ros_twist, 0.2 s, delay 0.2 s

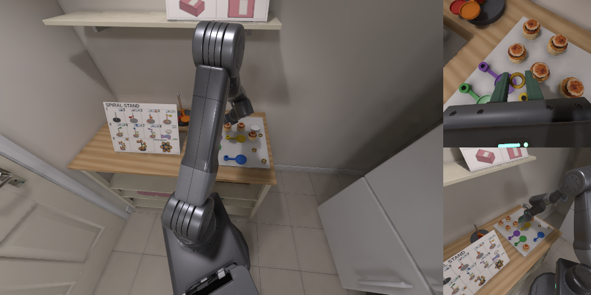R 536 -335 994, 65 14 -74, 22 -98 0, 26. Base. Head -24 50. Camera -98 -34 1578, 59 -26 -77, -41 -91 0

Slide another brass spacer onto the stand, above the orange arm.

twist: {linear: {x: 0.230, y: 0.142, z: 0.079}, angular: {x: -0.01, y: -0.02, z: 0.45}}
gripper: {position: 0.000}
cmd_vel: {linear: {x: 0.000, y: 0.000}, angular: {z: 0.00}}
head: {pan: 0.00, tilt: 0.00}
